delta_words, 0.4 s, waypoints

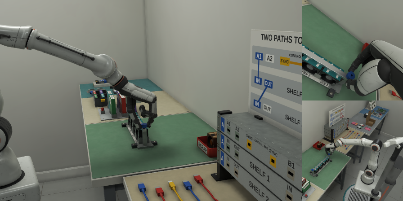R -48 428 1253, 4 100 2, 97 -4 24, 7, tips 18 46 177, 25 86 178, 9 62 100, -14 58 89, -30 57 80. Base. Camera 530, -1 25 97, 100 4 0

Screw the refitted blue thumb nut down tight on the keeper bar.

R right 0 open 7t504495500i497505500m500500499r500500500l500500500 B500500500
